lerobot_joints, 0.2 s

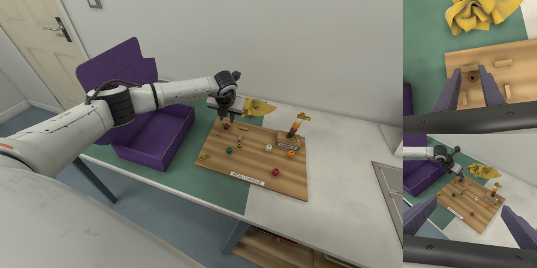R joints 72 62 -20 134 -82 89 34, 396 -168 428, 57 52 -63, 61 -78 -9, 128. L joints 71 25 -78 67 -128 68 50, 681 185 66, 45 4 -89, 9 -100 0, 35. Torso joints 387. Base. Head 27 47. Camera 141 36 556, 61 31 -73, 45 -89 0
{"right_j1.pos": 71.6, "right_j2.pos": 61.8, "right_j3.pos": -20.4, "right_j4.pos": 133.8, "right_j5.pos": -82.2, "right_j6.pos": 89.1, "right_j7.pos": 34.5, "right_grip.pos": 100, "left_j1.pos": 70.8, "left_j2.pos": 25.1, "left_j3.pos": -77.8, "left_j4.pos": 67.0, "left_j5.pos": -127.7, "left_j6.pos": 68.1, "left_j7.pos": 50.0, "left_grip.pos": 27, "t1.pos": 387.0, "forward.pos": 0.0, "left.pos": 0.0, "turn_left.pos": 0.0, "pan.pos": 26.9, "tilt.pos": 47.0}

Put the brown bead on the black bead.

{"right_j1.pos": 71.6, "right_j2.pos": 61.8, "right_j3.pos": -20.4, "right_j4.pos": 133.8, "right_j5.pos": -82.2, "right_j6.pos": 89.1, "right_j7.pos": 34.5, "right_grip.pos": 100, "left_j1.pos": 70.6, "left_j2.pos": 25.1, "left_j3.pos": -77.9, "left_j4.pos": 66.9, "left_j5.pos": -127.9, "left_j6.pos": 67.9, "left_j7.pos": 50.1, "left_grip.pos": 27, "t1.pos": 386.9, "forward.pos": 0.0, "left.pos": 0.0, "turn_left.pos": 0.0, "pan.pos": 26.8, "tilt.pos": 47.0}
